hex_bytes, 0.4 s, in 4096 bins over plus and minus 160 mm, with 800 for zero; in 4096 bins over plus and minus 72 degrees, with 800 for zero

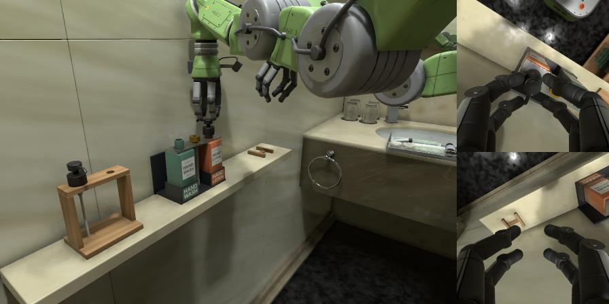R 127 151 890, -23 95 23, -88 -10 -47, 29, tips 18 -23 147, 18 23 147, -18 22 147, -18 -22 146. L -55 182 796, 0 100 0, -16 0 -99, 22, tips 19 19 147, 18 -19 147, -18 -19 147, -18 20 147. Base. Camera 386, 0 35 94, 100 1 0

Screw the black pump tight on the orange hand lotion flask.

800800800800800800C458008008008008008008008008008008008007FA7FB80780A807313D1E800800800800800800800800800800800800800800800
